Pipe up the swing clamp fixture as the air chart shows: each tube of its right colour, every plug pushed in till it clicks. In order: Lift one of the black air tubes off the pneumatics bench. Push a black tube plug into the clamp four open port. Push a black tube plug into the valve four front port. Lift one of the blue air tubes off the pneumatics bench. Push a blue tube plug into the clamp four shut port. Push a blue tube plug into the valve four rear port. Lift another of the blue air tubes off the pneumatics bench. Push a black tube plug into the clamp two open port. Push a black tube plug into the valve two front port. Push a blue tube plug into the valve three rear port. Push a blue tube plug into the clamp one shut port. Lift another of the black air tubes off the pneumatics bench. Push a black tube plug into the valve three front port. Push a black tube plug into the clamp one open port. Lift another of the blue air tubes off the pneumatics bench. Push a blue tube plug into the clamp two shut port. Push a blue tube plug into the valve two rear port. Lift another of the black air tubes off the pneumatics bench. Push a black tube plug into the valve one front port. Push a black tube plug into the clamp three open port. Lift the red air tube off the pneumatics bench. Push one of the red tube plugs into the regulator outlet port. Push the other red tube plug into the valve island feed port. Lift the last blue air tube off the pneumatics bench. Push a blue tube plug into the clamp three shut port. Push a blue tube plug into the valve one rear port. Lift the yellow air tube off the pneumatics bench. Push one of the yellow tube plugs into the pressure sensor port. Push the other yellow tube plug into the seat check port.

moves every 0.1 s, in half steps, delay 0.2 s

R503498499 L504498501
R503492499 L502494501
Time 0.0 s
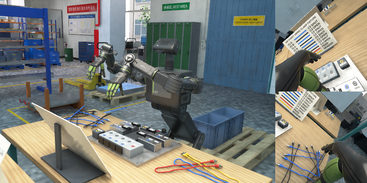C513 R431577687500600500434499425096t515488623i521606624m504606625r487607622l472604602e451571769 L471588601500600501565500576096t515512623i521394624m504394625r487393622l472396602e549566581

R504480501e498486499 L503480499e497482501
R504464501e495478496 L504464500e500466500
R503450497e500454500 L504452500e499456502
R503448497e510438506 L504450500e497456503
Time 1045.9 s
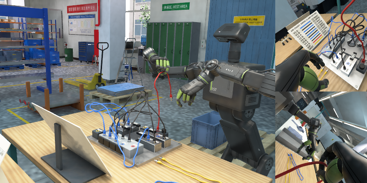C513 R536554586506579439542443430000t516540606i519549608m507545563r490543556l478542551e539568693 L561583551492597524596500529035t515478624i524428625m506428625r490460566l479461560e628544479

R501496449499526502500e485482483
R500498451499526502500
R501498453500522500500
R501498458500520500500
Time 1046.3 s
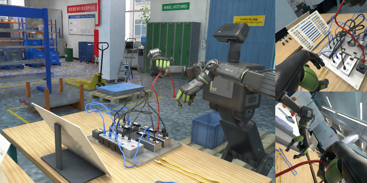C513 R535554575494579439527443423000t516540606i519549608m507545563r490543556l478542551e535564689 L561583551492597524596500529035t515478624i524428625m506428625r490460566l479461560e628544479

R500500461499518502500
R502500468499514502500
R501500475500512500500
R501498481500508500500
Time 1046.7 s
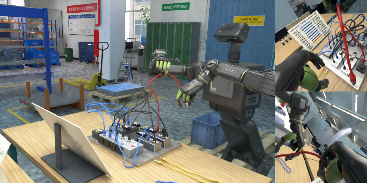C513 R534554566485579441516443420000t516540606i519549608m507545563r490543556l478542551e532563682 L561583550492597524596500529035t515478624i524428625m506428625r490460566l479461560e628544479

R503498486500506500500
R503498493
hold
hold
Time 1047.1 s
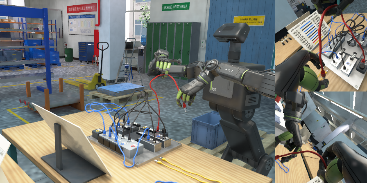C513 R534554563483579441513443419000t516540606i519549608m507545563r490543556l478542551e530562679 L561583551492597524596500529036t515478624i524428625m506428625r490460566l479461560e628544479

hold
hold
hold
R502498501
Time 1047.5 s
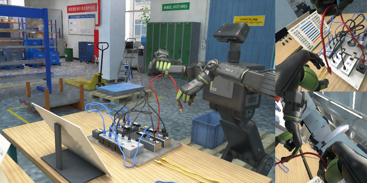C513 R534554563483579441513442419000t516540606i519549608m507545563r490543556l478542551e530562679 L561583551492597524596500529036t515478624i524428625m506428625r490460566l479461560e628544479

hold
hold
hold
hold
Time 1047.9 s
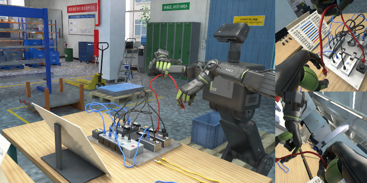C513 R534554564483579441513442419000t516540606i519549608m507545563r490543556l478542551e530562679 L561583551492597524596500529036t515478624i524428625m506428625r490460566l479461560e628544479

hold
hold
hold
hold
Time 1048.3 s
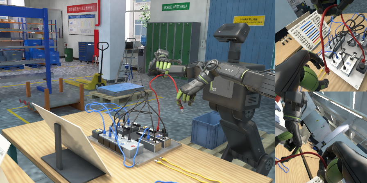C513 R534554564483579441513442419000t516540606i519549608m507545563r490543556l478542551e530562679 L561583551492597524596500529036t515478624i524428625m506428625r490460566l479461560e628544479

hold
hold
hold
hold
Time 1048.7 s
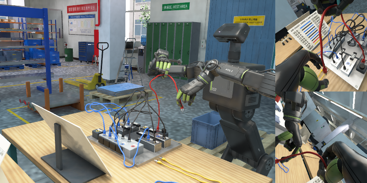C513 R534554564483579441513443419000t516540606i519549608m507545563r490543556l478542551e530562679 L561583551492597524596500529036t515478624i524428625m506428625r490460566l479461560e628544479

hold
hold
hold
hold
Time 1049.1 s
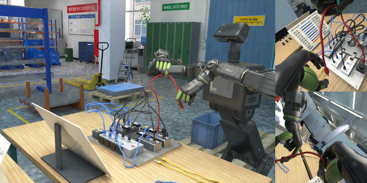C513 R534554564483579441513442419000t516540606i519549608m507545563r490543556l478542551e530562679 L561583551492597524596500529036t515478624i524428625m506428625r490460566l479461560e628544479

hold
hold
hold
hold
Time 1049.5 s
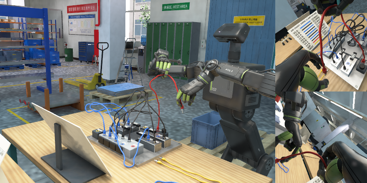C513 R534554564483579441513443419000t516540606i519549608m507545563r490543556l478542551e530562679 L561583551492597524596500529036t515478624i524428625m506428625r490460566l479461560e628544479

hold
hold
hold
hold
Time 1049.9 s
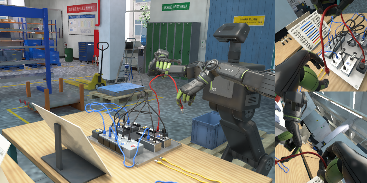C513 R534554564483579441513442419000t516540606i519549608m507545563r490543556l478542551e530562679 L561583551492597524596500529036t515478624i524428625m506428625r490460566l479461560e628544479

hold
hold
hold
hold
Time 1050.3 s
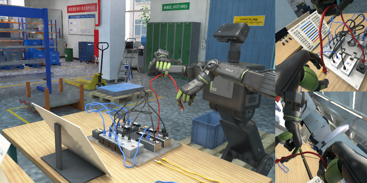C513 R534554564483579441513442419000t516540606i519549608m507545563r490543556l478542551e530562679 L561583551492597524596500529036t515478624i524428625m506428625r490460566l479461560e628544479

hold
hold
hold
hold
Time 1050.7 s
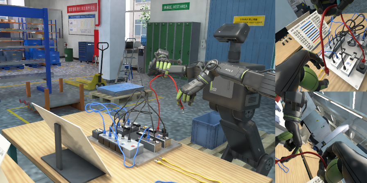C513 R534554564483579441513442419000t516540606i519549608m507545563r490543556l478542551e530562679 L561583551492597524596500529036t515478624i524428625m506428625r490460566l479461560e628544479

hold
hold
hold
hold
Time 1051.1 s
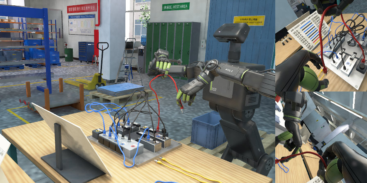C513 R534554564483579441513443419000t516540606i519549608m507545563r490543556l478542551e530562679 L561583551492597524596500529036t515478624i524428625m506428625r490460566l479461560e628544479

hold
hold
hold
hold
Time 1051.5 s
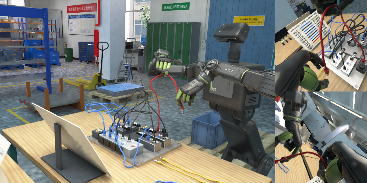C513 R534554564483579441513442419000t516540606i519549608m507545563r490543556l478542551e530562679 L561583551492597524596500529036t515478624i524428625m506428625r490460566l479461560e628544479

hold
hold
hold
hold
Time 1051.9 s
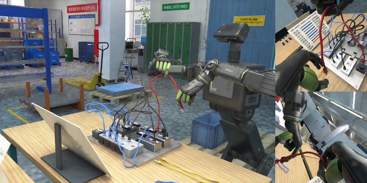C513 R534554564483579441513442419000t516540606i519549608m507545563r490543556l478542551e530562679 L561583551492597524596500529036t515478624i524428625m506428625r490460566l479461560e628544479

hold
hold
hold
hold
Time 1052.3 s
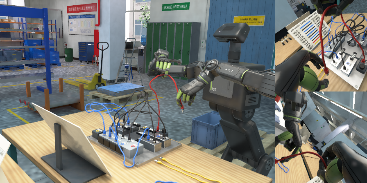C513 R534554564483579441513442419000t516540606i519549608m507545563r490543556l478542551e530562679 L561583551492597524596500529036t515478624i524428625m506428625r490460566l479461560e628544479

hold
hold
hold
hold
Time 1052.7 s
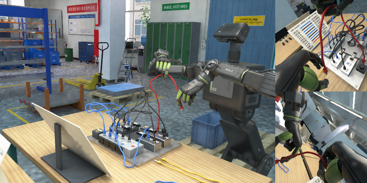C513 R534554564483579441513442419000t516540606i519549608m507545563r490543556l478542551e530562679 L561583551492597524596500529036t515478624i524428625m506428625r490460566l479461560e628544479

hold
hold
hold
hold
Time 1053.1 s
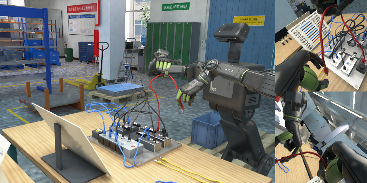C513 R534554564483579441513442419000t516540606i519549608m507545563r490543556l478542551e530562679 L561583551492597524596500529036t515478624i524428625m506428625r490460566l479461560e628544479

hold
hold
hold
hold
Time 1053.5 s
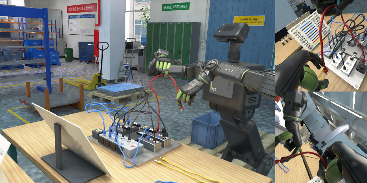C513 R534554564483579441513442419000t516540606i519549608m507545563r490543556l478542551e530562679 L561583551492597524596500529036t515478624i524428625m506428625r490460566l479461560e628544479

hold
hold
hold
hold
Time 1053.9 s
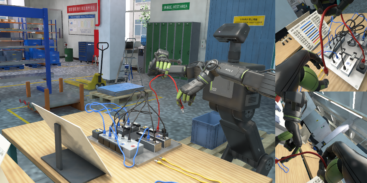C513 R534554564483579441513443419000t516540606i519549608m507545563r490543556l478542551e530562679 L561583551492597524596500529036t515478624i524428625m506428625r490460566l479461560e628544479

hold
hold
hold
hold
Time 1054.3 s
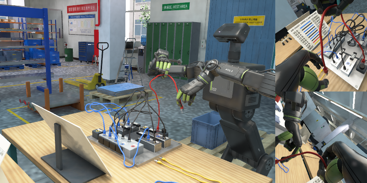C513 R534554564483579441513443419000t516540606i519549608m507545563r490543556l478542551e530562679 L561583551492597524596500529036t515478624i524428625m506428625r490460566l479461560e628544479

hold
L495502502496500494500
L490504505492500486500
L486506508489498485500
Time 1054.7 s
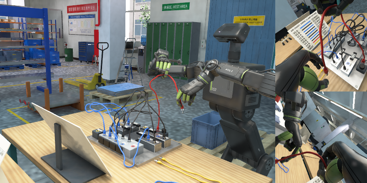C513 R534554563483579441513443419000t516540606i519549608m507545563r490543556l478542551e530562679 L560584551496597522596498529036t515478624i524428625m506428625r490460566l479461560e626544480

L486506508487498484500
L493508506489498485500
R504498501 L500510504491498486500m500499500
L509506504t501493499i500503499m500502499r500500499l500500499
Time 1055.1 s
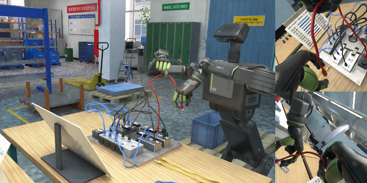C513 R534554564483579441513442419000t516540606i519549608m507545563r490543556l478542551e530562679 L558585552506599515595490531036t515478624i524428625m506428625r490460566l479461560e618540485

L514500503t500498500i500502500m500502500r500499500l500501500e499492504
L514498503500500500500t501492498i499504499m500504499r500499499l500500499
L512498502t500502501i500500501m500501501r500500501l500500501
L509498504t500494499i500502500m500502500r500500499l500500499
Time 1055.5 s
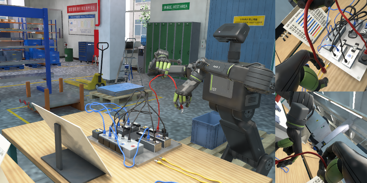C513 R534554564483579441513442419000t516540606i519549608m507545563r490543556l478542551e530562679 L560586552509599513594487531029t515474624i523431625m506430624r490460566l479461559e616539486

L507498503t499504501i500499501m500499501r500500501l500500501
Li500499500
L504498500
hold
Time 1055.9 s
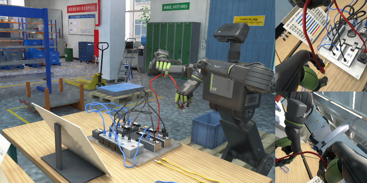C513 R534554564483579441513442419000t516540606i519549608m507545563r490543556l478542551e530562679 L561586553510599512594487531029t515475624i523431626m506430625r490460566l478461560e616539486

hold
L500498500t500495500i500505500m500505500
L498498499
L498500499t500495500i500505500m500505500
L498500499t500496500i500505500m500505500
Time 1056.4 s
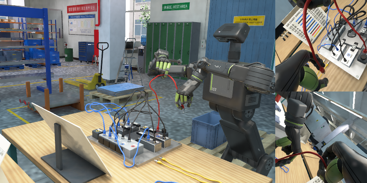C513 R534554564483579441513442419000t516540606i519549608m507545563r490543556l478542551e530562679 L561586553510599512594487531024t515473624i523434625m506434625r490460566l478461560e616539486

L497498497t500496500i500505500m500505500
L499498497t500496500i500505500m500505500
L499498497t500496500i500505500m500505500
Lt500496500i500505500m500504500
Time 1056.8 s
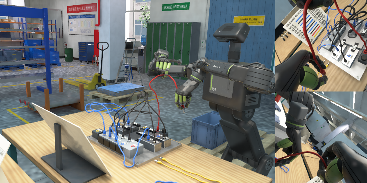C513 R534554564483579441513442419000t516540606i519549608m507545563r490543556l478542551e530562679 L560586552510599513594487531013t515468624i524439625m506440625r490460566l478461560e616539486

L500498500t500496500
Lt501494498i500503499m500502498r500500499l500500499
Lt501488496i499505498m500505497r500500497l501500497
Lt502484494i498507497m500507496
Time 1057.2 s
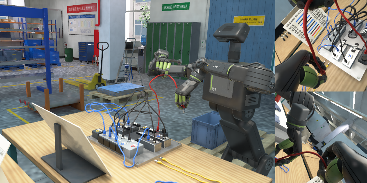C513 R534554564483579441513442419000t516540606i519549608m507545563r490543556l478542551e530562679 L559586552510599513594487531009t515466625i524443626m506442626r490460566l478461560e616539486

Li498508497r500500497l501499497
Lt502484495i498509497m500508497r500500497l501500497
Lr500500497l501500498
Lr500500497l500500498
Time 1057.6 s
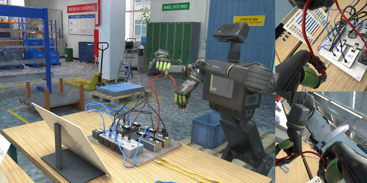C513 R534554564483579441513442419000t516540606i519549608m507545563r490543556l478542551e530562679 L559586552510599513594487531007t515464624i524442626m506443625r490460562l479460556e616539486

Lm499509496r500500497l500500498
Rt501498502i500502500m500500502r500499502l500499501
Rt500483507i497519506m500498507r500499504l501498506 Lm499508496r500499497l500499498
Rt499473507i496529506m500499510r500497507l501498505
